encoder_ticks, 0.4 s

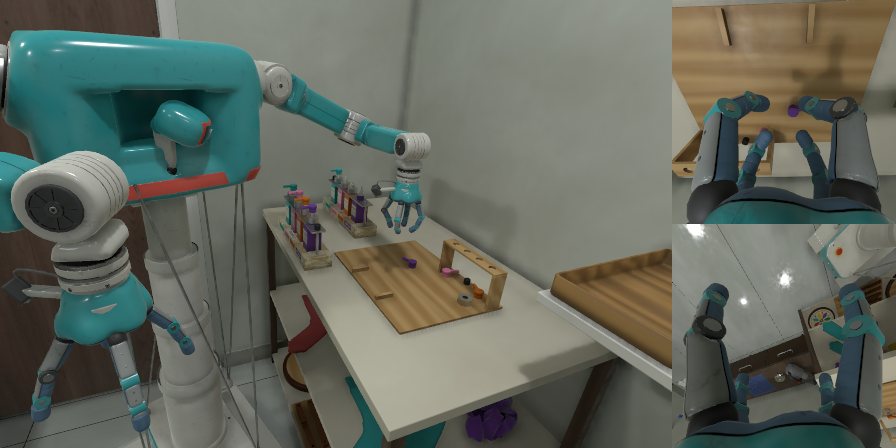R joints 68 46 -69 92 -100 86 148, 485 -202 215, 0 0 -100, 0 100 0, 126, tips 0 -73 123, 72 0 123, 0 72 123, -72 0 123. L joints -4 66 -2 110 67 -92 42, 316 502 157, 0 -2 -100, -91 -41 1, 43, tips 0 29 123, 28 0 123, 0 -28 123, -28 0 123. Torso joints 581. Base. Camera 867 -232 542, -68 62 -40, 66 75 4
2821,2574,1268,3093,910,3023,3732,126,0,-73,123,72,0,123,0,72,123,-72,0,123,2002,2801,2025,3298,2806,999,2524,43,0,29,123,28,0,123,0,-28,123,-28,0,123,581,0,0,2048

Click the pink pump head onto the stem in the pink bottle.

2821,2574,1268,3094,910,3024,3732,126,0,-73,123,72,0,123,0,72,123,-72,0,123,2127,2709,1893,3170,2714,1033,2508,44,0,29,123,28,0,123,0,-28,123,-28,0,123,581,0,0,2048
